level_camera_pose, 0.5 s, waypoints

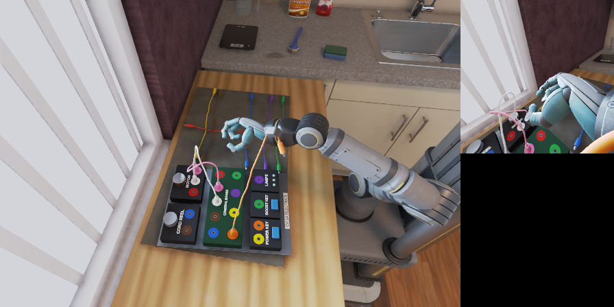R -16 528 442, -78 55 -29, -37 -4 93, 11, tips 14 23 91, 15 56 91, 5 36 62. Base. Camera 1623, 0 79 61, 100 1 0
R496632361422555471463496593011t500500500i500500500m500500500 B500500500

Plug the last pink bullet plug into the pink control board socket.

R491637370426562475465495593011t501500500i500499500
